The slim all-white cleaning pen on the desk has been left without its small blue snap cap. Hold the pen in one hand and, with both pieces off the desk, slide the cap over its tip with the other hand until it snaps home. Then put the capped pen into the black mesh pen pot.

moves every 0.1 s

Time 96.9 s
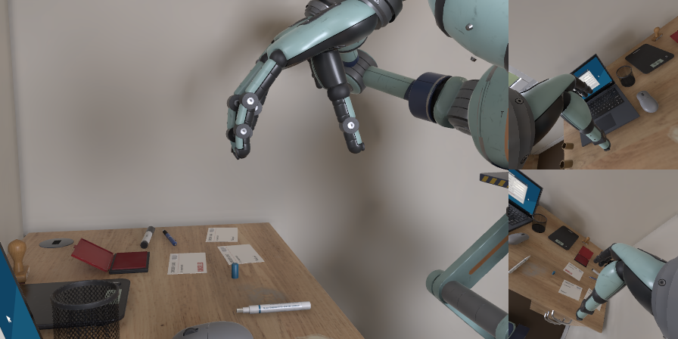C509 R519496506500600501401500483096t515488623i521606624m504606625r487607622e570486579 L511515372500600499598500518096t515512623i521394624m504394625r487393622e591507331

R502500500 L502499500
Lm500502500
R501499500 Li498500500m500519499r500511501
Li496500500m500544485r500542494
Li495500500m501555462r502564467
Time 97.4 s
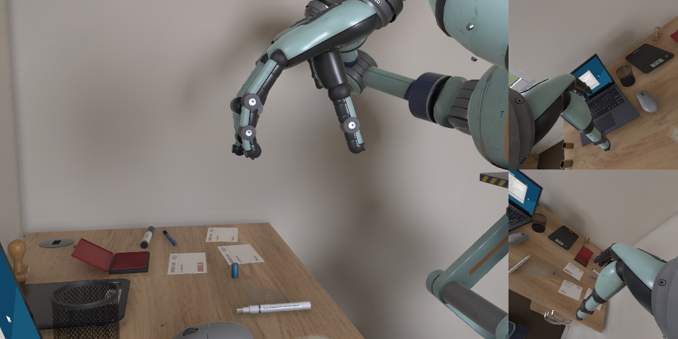C509 R519496506500600501401500483096t515488623i521606624m504606625r487607622e570486579 L511515372501600499598500518092t515512623i519394624m504416623r487409622e591507331

Lm502542456r503552448
Li498500500m502518468r502524455
Lm501504487r501503476
Lm500501494r500500492
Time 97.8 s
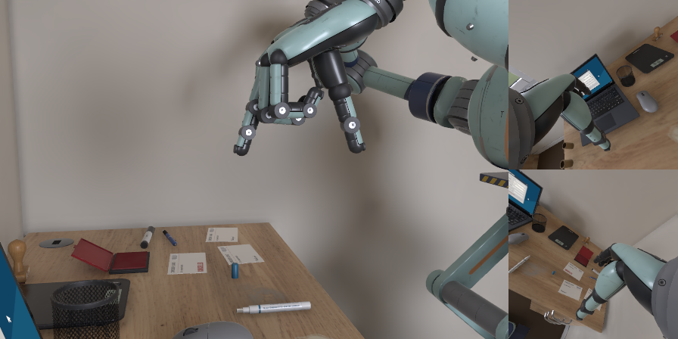C509 R519496506500600501401500483096t515488623i521606624m504606625r487607622e570486579 L511515372500600499598500518072t515512623i516395624m506456579r490460570e591507331

Lm500500496r500499496
Rm500498500
Ri498500500m500481499r500489501
Ri496500500m500456485r500458494
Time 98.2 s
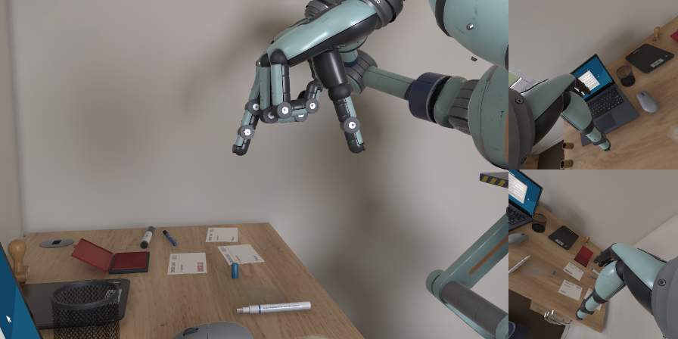C509 R519496506500600501401500483096t515488623i521606624m504601625r487604622e570486579 L511515372500600499598500518072t515512623i516395624m506456575r490459566e591507331

Ri495500500m502445462r502436467
Rm502458456r503449447
Ri498500500m502482468r502477457
Rr501496479
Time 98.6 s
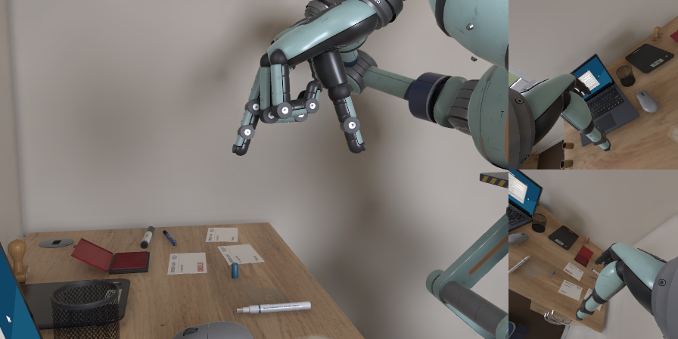C509 R519496506500600501401500483071t515488623i516604624m506544582r490540575e570486579 L511515372500600499598500518072t515512623i516395624m506456575r490459566e591507331

Rm500499494r500499493
Ri499500500m500500496r500500495
R500502499t500503501i500496501r500501496 L501502504500502500500t500496501i500503501
R498508496500499500500t500507501i500493501 L501507510500505500500t500493502i500507502
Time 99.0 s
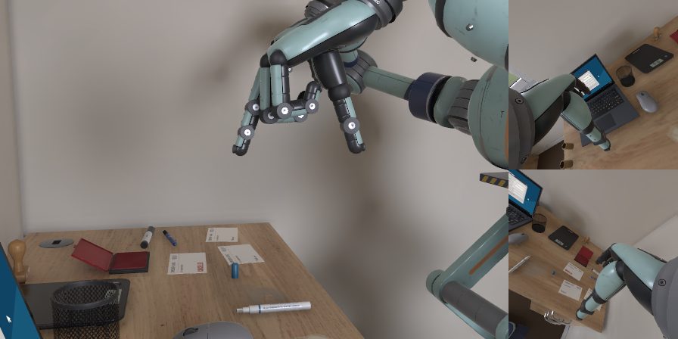C509 R519496506500600501401500483072t515488623i515605624m506544575r490540567e569486579 L511515373500600499598500517072t515512623i515395624m506456575r490459566e591507331

R495515493500498500500t500510501i500490501 L500512516500509500500t500490501i500510501
R493519492500498501500t500511500i500490500 L499516522500513500500t500489500i500511500
R491523490499498501500t500509499i500490496 L499518526500515500500t500490499i500510497
R489528488499497501500t500509495i500490491 L500521529500517500500t500491494i500509492
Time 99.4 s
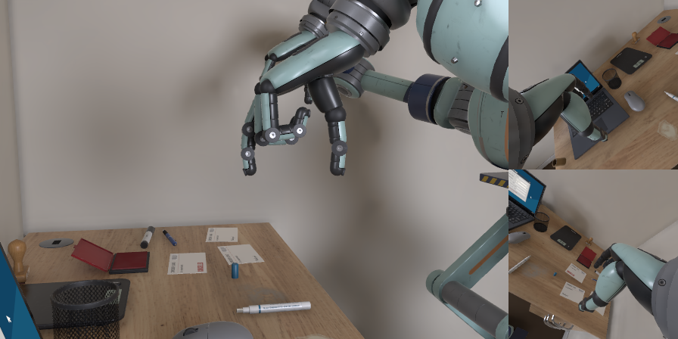C509 R515505502499600501402500480051t515501624i515590624m506544575r490540566e568489579 L510522382501600499600499499051t515498624i516409625m506456575r490459566e589511332

R488531486500497501500t500511488i500490487 L500522531501518501500t500490488i500510487
R487532486500497501500t501512484i501491486 L499523531501518501500t500489484i500509485
R487532486499497500500t501509487i501491491 L499523530500518500500t501491487i501509490
R487532486499496501500t500508493i501491496e487512490 L499522531500518500500t501491493i501509496
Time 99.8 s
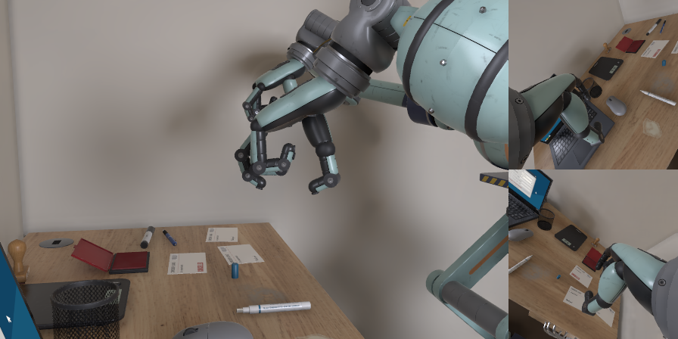C509 R509517497499600501403499476032t516514611i516578610m506544575r490540566e564495577 L510531394500600499597500474033t516486611i516421610m506456575r490459566e586517335

R487532486499496501500t500509497e488511491 L499522531501518500500t501491497i501510499
R488532485499497501500t500506499i500495500 L499523531501518500500t500495499i500505500
R487532485499497501500i500496500 L499522530500517500500i500504500
R487532486499497501500 L499522530500517500500
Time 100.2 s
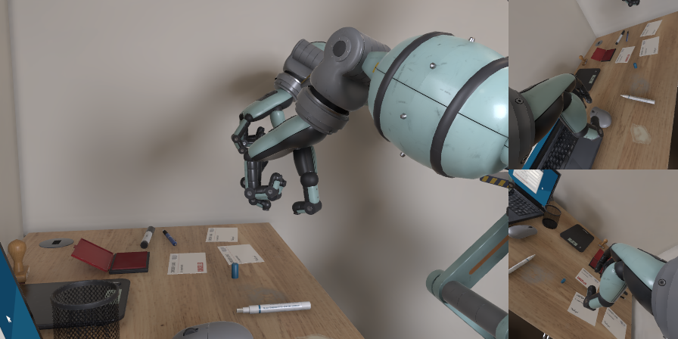C509 R502534489498600500405498470019t516523606i517570608m506544575r490540566e560499574 L509543409500600499584500446019t517477606i517431608m506456575r490459566e582523340

R487533487499497501500 L499523531500518500500t500499500e486512518
R487533486500497501500t501503500 L500523531501518500500t501497500
R487532485500497501500t500501500i500497499m500500499r500500499 L500522531501518501500t500498500i500503499m500500499
R487532485499497501500t501507498i502492497m500500497r500500497 L499522530500518501500t500494498i501507497m500500497r500500497
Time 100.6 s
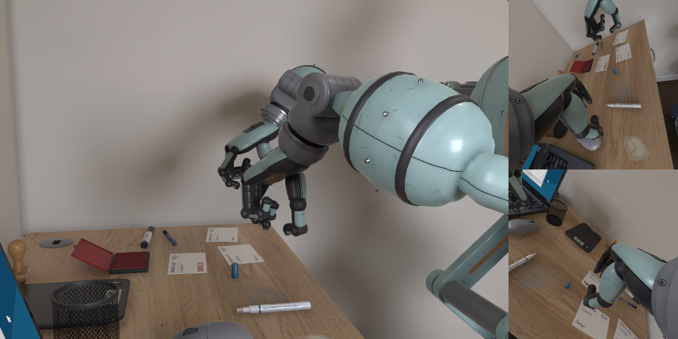C509 R496549483497600500406497466016t517525606i517568608m506544574r490540566e555506569 L508553423500600500566500425016t517475606i517432608m506456574r490459566e577528347

R487532487499497501500t500501500i500501500m500499500r500499500 L499522530500518500500t500499500i500500499m500501500r500501500
R489534489499497501500i499503501m500500501r500500501e488515483 L500523531500517500500i499497501m500500501
R493534491499497501500 L500526527500517500500r500500502
R496532495500497502500 L500529520501518500500i500498501
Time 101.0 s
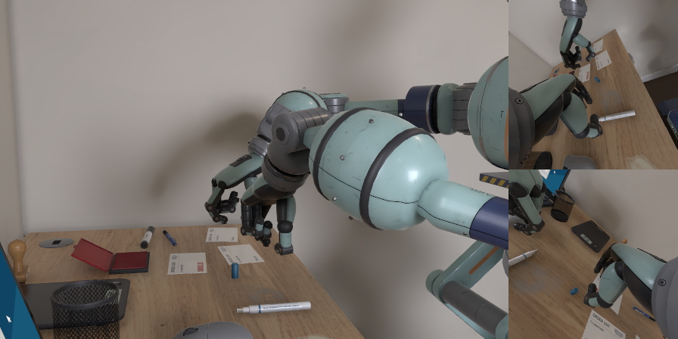C509 R491562478497600498408496462014t517527606i517568608m506543574r490540566e551512564 L507563435500600500546500411014t517474606i517433607m506457574r490460566e572534357

R499530498500498501500 L500532512501516500500
R501526499499498501500 L501532505500514501500
R502520500 L501528501500512501500
R502514501500499500500 L501521500500509500500
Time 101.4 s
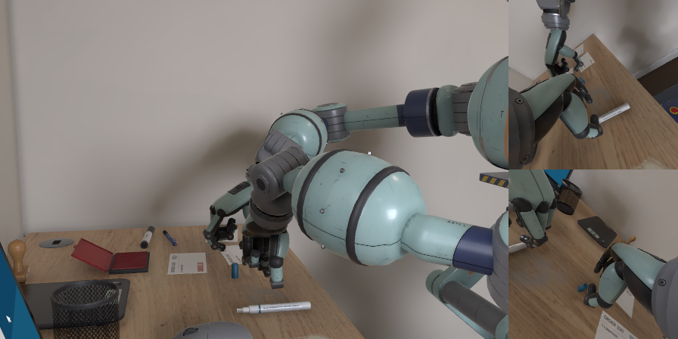C509 R490576477495600498409495458015t517526606i517568608m506544574r490540566e552518564 L507578439500600500522500402015t517474606i517432608m506456574r490460566e571540362

R502508500 L502512500500505500500
R501503500
hold
hold
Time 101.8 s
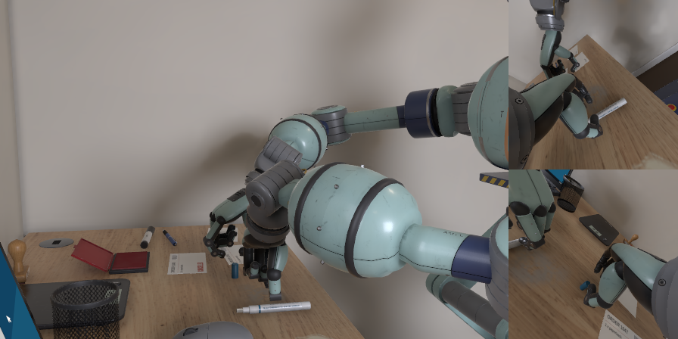C509 R490579477496600498409495458015t517526606i517568608m506544574r490540566e552519564 L507582439500600500517500402015t517474606i517432608m506456574r490460566e571542363

L501499500
hold
hold
hold
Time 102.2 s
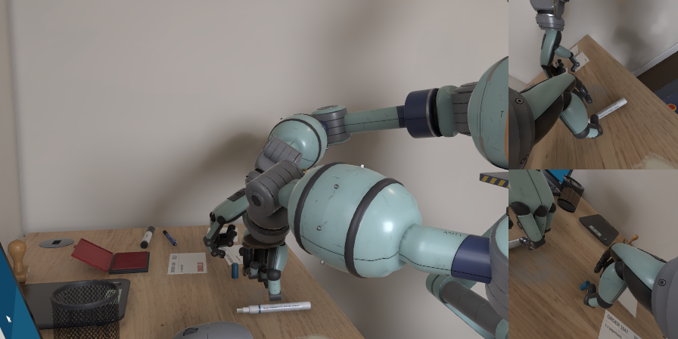C509 R490579477496600498409495458015t517526606i517568608m506544574r490540566e552519564 L507582439500600500518500402015t517474606i517432608m506456574r490460566e571542363

hold
R502499500
R503498500 L503498500
hold
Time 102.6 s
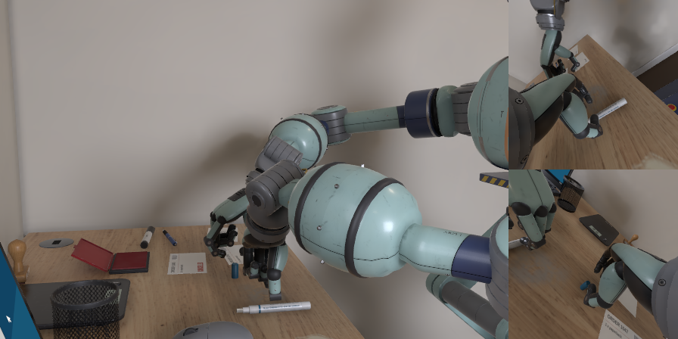C509 R490578477496600498409495458015t517526606i517568608m506544574r490540566e552519564 L507582439500600500518500402015t517474606i517432608m506456574r490460566e571542363

hold
hold
R501505500 L502505500
R502510500 L502511500
